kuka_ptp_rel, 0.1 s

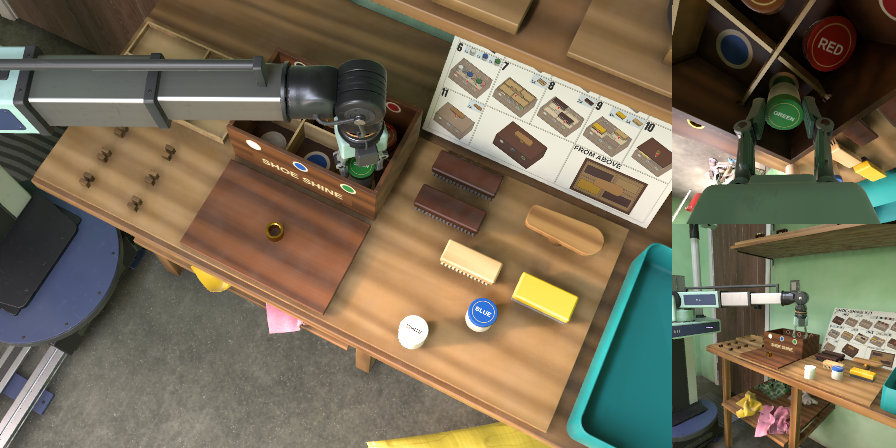R joints -25 93 157 152 0 -93 -106, 749 320 94, 0 1 -100, 76 66 1, 44. Torso joints 588. Base. Camera 988 -167 1236, -18 31 -93, 89 46 -2

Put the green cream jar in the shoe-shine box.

PTP_REL {A1 0.00, A2 -0.60, A3 -0.2, A4 -0.1, A5 0.00, A6 0.61, A7 0.00}
GRIP(31.3)
